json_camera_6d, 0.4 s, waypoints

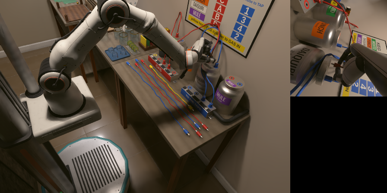R 393 -235 1098, 91 10 40, -18 -77 61, 3, tips 25 49 154, 26 82 156, 9 64 89, -15 62 79, -31 60 72. Base. Camera 866, 2 -69 -72
{"arm": {"position": [0.393, -0.235, 1.098], "rotation": [-0.371, 0.631, 0.682, -0.183, -0.769, 0.612], "gripper": 0.003, "thumb": [0.025, 0.049, 0.154], "index": [0.026, 0.082, 0.156], "middle": [0.009, 0.064, 0.089], "ring": [-0.015, 0.062, 0.079], "little": [-0.031, 0.060, 0.072]}, "base": [0.000, 0.000, 0.000]}

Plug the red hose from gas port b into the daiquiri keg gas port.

{"arm": {"position": [0.392, -0.229, 1.106], "rotation": [-0.372, 0.631, 0.681, -0.183, -0.769, 0.613], "gripper": 0.000, "thumb": [0.026, 0.055, 0.152], "index": [0.027, 0.075, 0.153], "middle": [0.009, 0.064, 0.088], "ring": [-0.014, 0.062, 0.079], "little": [-0.030, 0.059, 0.072]}, "base": [0.000, 0.000, 0.000]}
